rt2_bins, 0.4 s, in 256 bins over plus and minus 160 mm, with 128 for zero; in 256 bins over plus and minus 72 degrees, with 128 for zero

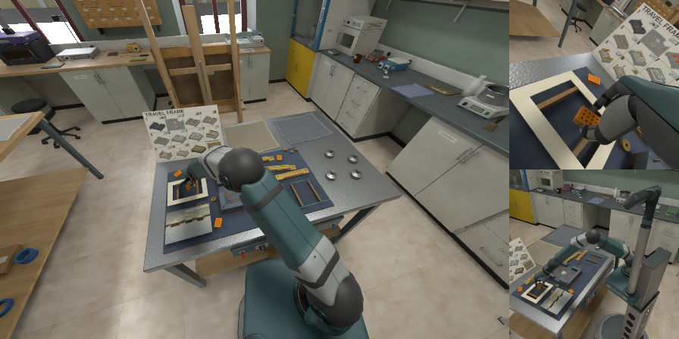R 516 512 73, -7 12 -99, 81 59 1, 14, tips 15 26 124, 15 66 125, 7 44 65. Base. Head 1 49. Camera 17 174 779, 65 1 -76, 2 -100 0

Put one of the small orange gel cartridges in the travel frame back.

0 148 59 138 131 129 113 254 128 128 128 128 128 128 128 129 127 128 128 128 128 128
